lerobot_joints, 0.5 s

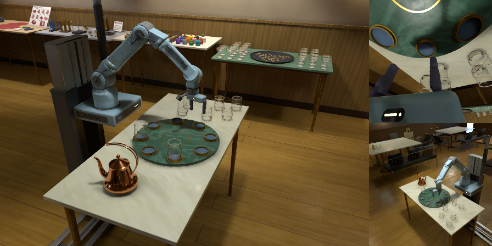R joints 1 41 5 92 -19 54 -83, 617 26 143, 1 0 -100, -96 26 0, 72. Torso joints 484. Base. Camera 1139 -1338 827, -34 81 -47, 92 39 0
{"j1.pos": 0.6, "j2.pos": 40.8, "j3.pos": 4.9, "j4.pos": 92.5, "j5.pos": -18.6, "j6.pos": 54.4, "j7.pos": -83.1, "grip.pos": 99, "t1.pos": 484.5, "forward.pos": 0.0, "left.pos": 0.0, "turn_left.pos": 0.0}

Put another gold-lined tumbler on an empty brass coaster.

{"j1.pos": -11.8, "j2.pos": 44.6, "j3.pos": 4.8, "j4.pos": 88.4, "j5.pos": -19.0, "j6.pos": 54.5, "j7.pos": -70.9, "grip.pos": 100, "t1.pos": 484.5, "forward.pos": 0.0, "left.pos": 0.0, "turn_left.pos": 0.0}
